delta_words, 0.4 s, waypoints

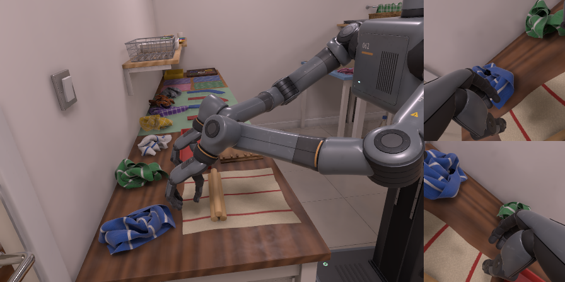R -119 457 829, 0 100 0, -100 0 -8, 29, tips 17 24 124, 26 70 125, 6 69 124, -15 70 121. L -101 446 624, 1 100 -1, 100 -1 7, 28, tips 17 -24 124, 26 -69 125, 6 -69 124, -15 -70 121. Base. Camera 1325, -3 41 91, 100 8 0

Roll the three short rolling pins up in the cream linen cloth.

R left 1 down 27 tipaway 0 close 1t500500499i500500500m500500500r500500500 L left 5 down 35 away 1 tipaway 0 open 1t500500500i500500500m500500500r500500500 B500500500
